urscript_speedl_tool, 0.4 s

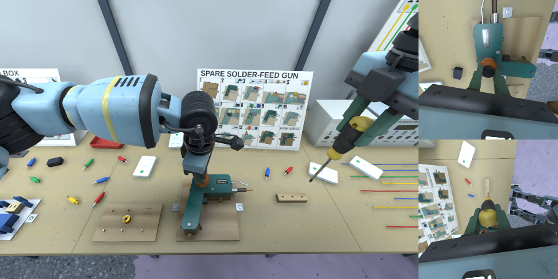R 267 195 214, 0 100 0, 22 0 -98, 31. L -22 388 247, 0 100 0, -26 0 -97, 26. Base. Head 0 45. Camera 492, 0 71 71, 100 0 0

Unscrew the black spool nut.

speedl(in_tool([0.000, 0.000, 0.000, 0.00, 0.00, 0.00]), a=5) # right
rq_move(254) # right
speedl(in_tool([0.000, -0.001, -0.001, 0.00, -0.02, 0.09]), a=5) # left
rq_move(173) # left
set_base([0.000, 0.000, 0.000])
set_head([0.00, 0.00])
